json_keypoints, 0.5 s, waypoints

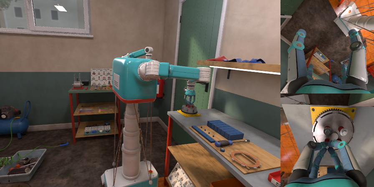R 480 -115 98, 1 -1 -100, 62 -78 1, 6, tips 0 -9 121, 11 0 122, 0 10 122, -11 0 122. L 299 363 330, 0 0 -100, 0 -100 0, 126, tips 0 73 123, 73 0 123, 0 -73 123, -73 0 123. Base. Camera -366 -1096 482, 36 90 -24, 93 -36 3
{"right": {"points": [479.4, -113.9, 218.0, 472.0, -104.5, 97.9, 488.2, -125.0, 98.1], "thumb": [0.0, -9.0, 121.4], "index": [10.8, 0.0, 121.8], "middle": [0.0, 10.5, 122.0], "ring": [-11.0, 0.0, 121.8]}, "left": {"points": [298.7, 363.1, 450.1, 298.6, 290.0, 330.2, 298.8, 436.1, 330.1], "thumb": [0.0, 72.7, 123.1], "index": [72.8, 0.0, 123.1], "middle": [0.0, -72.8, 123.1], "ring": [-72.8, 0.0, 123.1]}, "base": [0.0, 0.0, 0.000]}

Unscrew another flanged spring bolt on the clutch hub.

{"right": {"points": [479.6, -114.4, 215.1, 470.1, -116.7, 95.1, 489.7, -112.7, 95.1], "thumb": [0.0, 12.9, 105.1], "index": [-20.2, 0.0, 95.8], "middle": [0.0, -21.0, 95.5], "ring": [21.0, 0.0, 95.2]}, "left": {"points": [299.8, 363.0, 450.3, 299.5, 290.0, 330.2, 299.7, 436.1, 330.3]}, "base": [0.0, 0.0, -0.001]}
